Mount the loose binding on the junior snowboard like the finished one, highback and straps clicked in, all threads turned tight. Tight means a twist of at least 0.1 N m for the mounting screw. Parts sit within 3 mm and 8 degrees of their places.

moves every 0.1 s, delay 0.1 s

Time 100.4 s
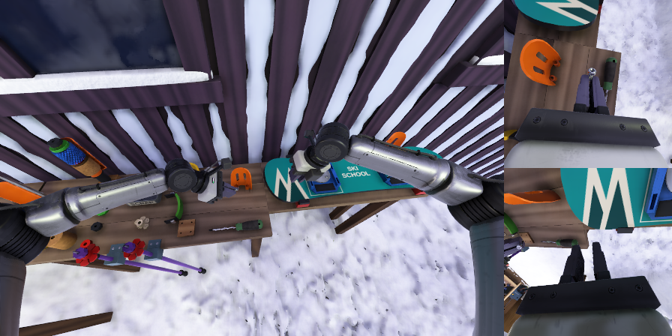C555 R534618324470595505594528519017e621577283 L487629317571570507510500401003e386580269 E494555

R446501474505468510500 L541509497501500489500
R455505479504474508500 L531512499501500494500
R471512488502485504500 L521511501e515506509
R485513495501495502500 L511507501
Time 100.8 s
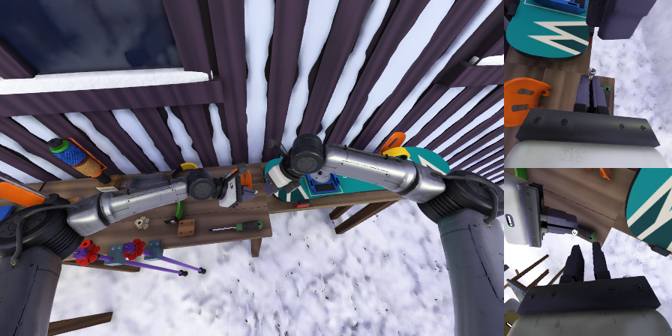C555 R514619314459591496574536556017e611582289 L503632316581559508510500401003e394589273 E494555

R495508498 L504503500
L501501500
R501500501500500500500
hold
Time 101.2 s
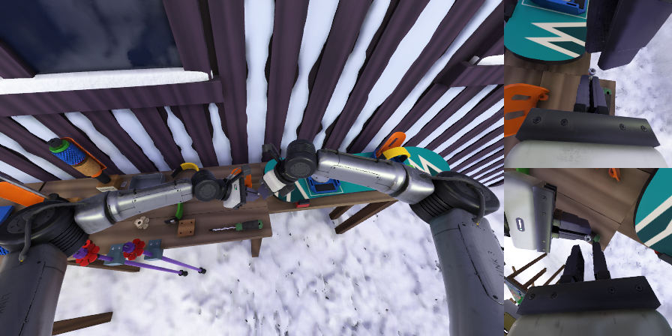C555 R511622314458591496573536558017e608585290 L505634316581559508510500401003e396589275 E494555

hold
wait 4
R499500501 L499500500
hold
hold
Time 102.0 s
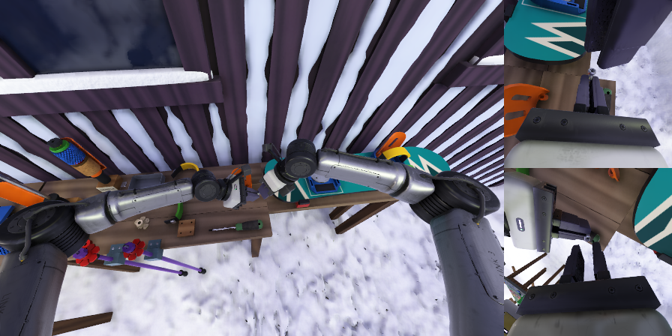C555 R511622314458591496573536558017e608585290 L505634316580559508510500401003e396589275 E494555

hold
R498504501500500500505
R496509501
R495512500
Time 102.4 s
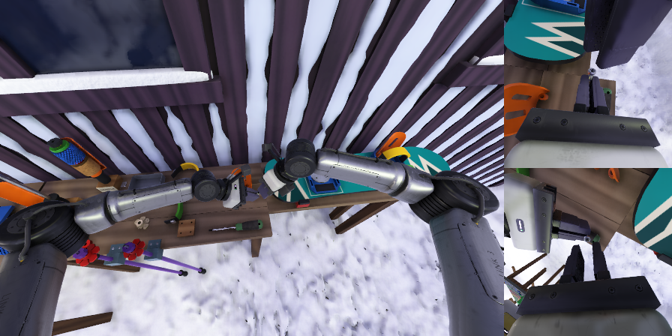C555 R511622314458591496573536558017e608585290 L504634316580559508510500401003e396589275 E494555

R495511500
R496510500
R497508500e498500501
R498504500
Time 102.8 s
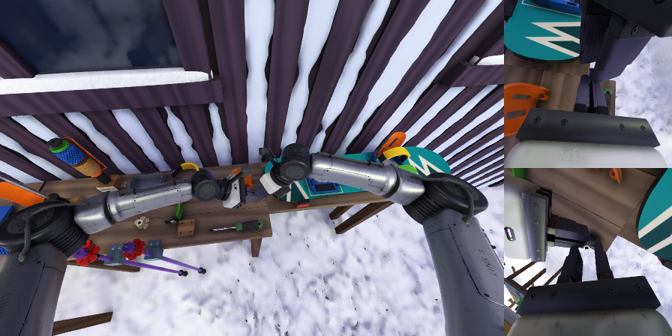C555 R509627314458591496573536558022e606588290 L504634316580559508510500401003e396589275 E494555

hold
hold
hold
R500500499500500500478
hold
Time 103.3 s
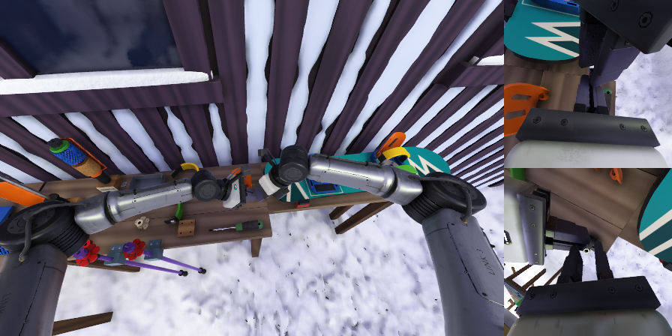C555 R508628314458591496573536558022e606587291 L504634316580559508510500401003e396590275 E494555

R500500500
hold
hold
hold
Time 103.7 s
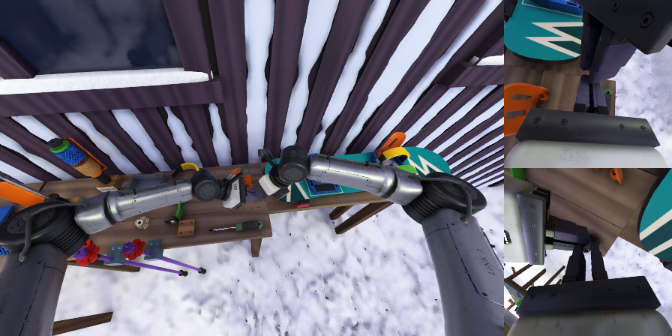C555 R508628314458591496573536558010e606587291 L504634316580559508510500401003e396590275 E494555

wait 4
L500500500500500500540
L500500500500500500540
L500500500500500500540
L500500500500500500540
L500500500500500500540
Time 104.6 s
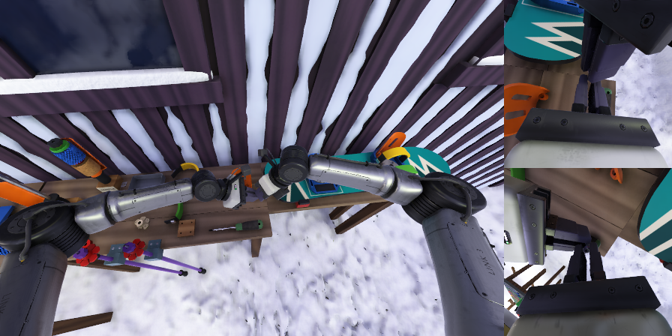C555 R508628314458591496573536558010e606587291 L504634316580559508510500401011e396590275 E494555

L500500500500500500534
hold
hold
hold
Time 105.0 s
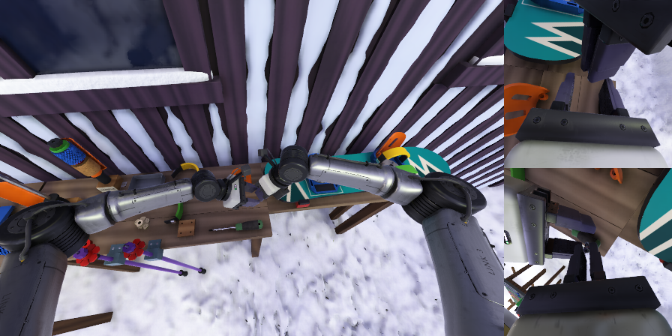C555 R508628314458591496573536558010e606587291 L504634316580559508510500401045e396590275 E494555

hold
R503498501500501500500 L498498500
R508493502500502499500 L495496500
R520494508499505497500 L491493499
